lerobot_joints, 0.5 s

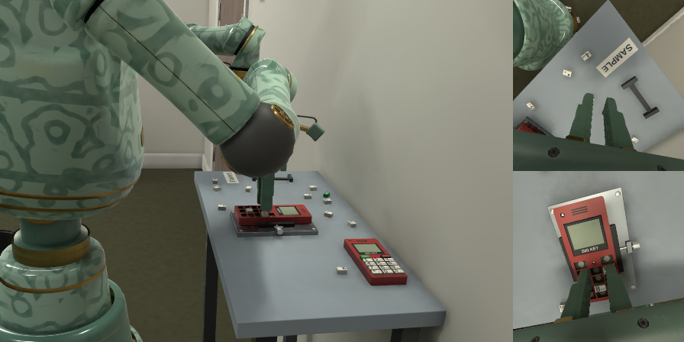R joints 53 11 -77 98 88 -120 120, 369 8 829, 2 0 -100, 1 -100 0, 20. L joints 44 52 -58 126 99 -118 -132, 354 224 881, 0 -1 -100, 82 57 -1, 15. Torso joints 349. Base. Camera 160 -924 1196, 19 93 -31, 98 -18 6
{"right_j1.pos": 52.9, "right_j2.pos": 10.7, "right_j3.pos": -77.3, "right_j4.pos": 98.3, "right_j5.pos": 87.7, "right_j6.pos": -120.4, "right_j7.pos": 120.3, "right_grip.pos": 18, "left_j1.pos": 44.0, "left_j2.pos": 52.1, "left_j3.pos": -58.1, "left_j4.pos": 126.2, "left_j5.pos": 98.9, "left_j6.pos": -118.4, "left_j7.pos": -131.7, "left_grip.pos": 14, "t1.pos": 348.7, "forward.pos": 0.0, "left.pos": 0.0, "turn_left.pos": 0.0}

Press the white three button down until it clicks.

{"right_j1.pos": 51.3, "right_j2.pos": 10.0, "right_j3.pos": -77.0, "right_j4.pos": 94.6, "right_j5.pos": 85.6, "right_j6.pos": -117.6, "right_j7.pos": 116.2, "right_grip.pos": 18, "left_j1.pos": 44.1, "left_j2.pos": 52.0, "left_j3.pos": -58.1, "left_j4.pos": 126.0, "left_j5.pos": 99.0, "left_j6.pos": -118.4, "left_j7.pos": -131.9, "left_grip.pos": 14, "t1.pos": 348.2, "forward.pos": 0.0, "left.pos": 0.0, "turn_left.pos": 0.0}
